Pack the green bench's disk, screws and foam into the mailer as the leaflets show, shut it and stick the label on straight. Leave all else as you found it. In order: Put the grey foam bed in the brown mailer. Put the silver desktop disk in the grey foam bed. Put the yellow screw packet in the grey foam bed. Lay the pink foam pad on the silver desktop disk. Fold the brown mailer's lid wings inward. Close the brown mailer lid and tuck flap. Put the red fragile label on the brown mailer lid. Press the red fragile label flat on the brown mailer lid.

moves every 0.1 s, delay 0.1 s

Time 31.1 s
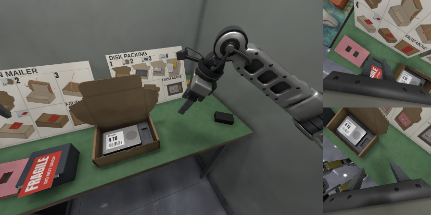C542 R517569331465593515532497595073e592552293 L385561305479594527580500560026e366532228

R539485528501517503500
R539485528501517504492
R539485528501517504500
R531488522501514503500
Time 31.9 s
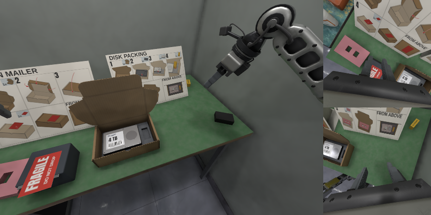C542 R542559349466589530565500576056e602547287 L385561305479594527580500560026e366532229

hold
B500500501
B503500509
B510500522
L499501500 B517501538
R498501501 L499501500 B522501552
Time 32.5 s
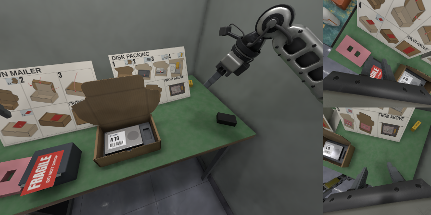C542 R542559349466589530565500576056e602547287 L385560305479594527580500560026e366532229

B526501562
R499500500 B528502568
R500500501 L500500500 B529502571
B528502569
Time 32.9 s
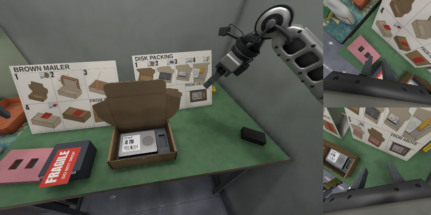C542 R542559349466589530565500576056e600547292 L385561305479594527580500560026e366532226

B526501563
B522501553
B517501540
L500500500 B510501525
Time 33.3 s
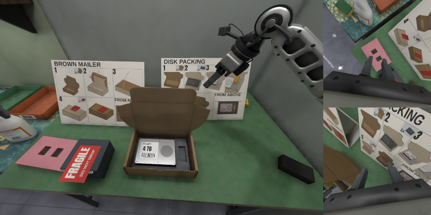C543 R542559349466589529565500576056e602547287 L385561304479594527580500560026e366532228

R501499499
R502499499 L501499501
R502500499
hold
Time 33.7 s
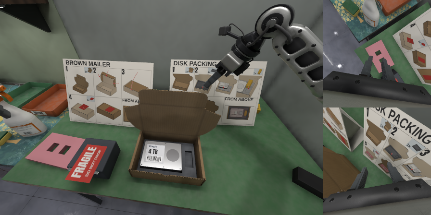C543 R542559349466589530565500576056e602547287 L385561305479594527580500560026e366532228

L500501500
hold
hold
R504501500500501500500
R522505501500506500500
